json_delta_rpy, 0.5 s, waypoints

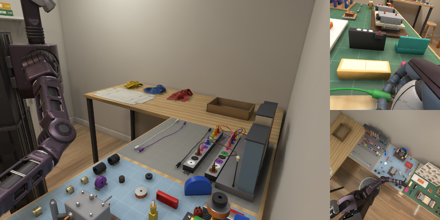R -83 -750 4, 9 -49 -87, -98 -18 0, 2, tips 15 28 90, 15 48 91, 5 38 53, -8 35 48, -18 34 43. Base. Camera 215 -1046 490, 36 86 -35, 93 -38 3

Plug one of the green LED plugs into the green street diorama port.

{"arm": {"position": {"x": 1.4, "y": -0.4, "z": 10.1}, "rotation": {"roll": 0.0, "pitch": 0.5, "yaw": 0.3}, "grip": 0.00, "thumb": {"thumb_x": 0.0, "thumb_y": 4.2, "thumb_z": -2.2}, "index": {"index_x": 1.0, "index_y": -4.1, "index_z": -2.1}, "middle": {"middle_x": 0.0, "middle_y": 0.0, "middle_z": -0.1}, "ring": {"ring_x": -0.1, "ring_y": 0.6, "ring_z": -0.6}, "little": {"little_x": 0.3, "little_y": 0.2, "little_z": -0.3}}}
